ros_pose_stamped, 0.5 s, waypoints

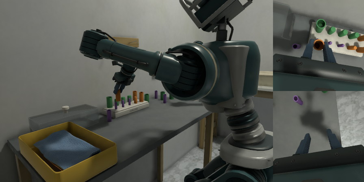R 352 -370 183, 24 0 -97, 1 -100 0, 47. L 523 103 147, 56 0 -83, 1 -100 0, 27. Base. Camera -237 741 345, 68 -70 -20, -72 -69 -2
right_pose: {position: {x: 0.3523, y: -0.3700, z: 0.1830}, orientation: {x: 0.992, y: 0.004, z: 0.123, w: 0.000}}
right_gripper: {position: 0.0473}
left_pose: {position: {x: 0.5226, y: 0.1033, z: 0.1473}, orientation: {x: -0.955, y: -0.004, z: -0.296, w: 0.000}}
left_gripper: {position: 0.0267}
base: {forward: 0.0000, left: 0.0000, turn_left: 0.000}

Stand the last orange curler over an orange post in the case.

right_pose: {position: {x: 0.3523, y: -0.3700, z: 0.1832}, orientation: {x: 0.992, y: 0.004, z: 0.123, w: 0.000}}
left_pose: {position: {x: 0.5460, y: -0.0513, z: 0.1455}, orientation: {x: -0.955, y: -0.004, z: -0.297, w: -0.001}}
left_gripper: {position: 0.0219}
base: {forward: -0.0002, left: 0.0002, turn_left: 0.000}
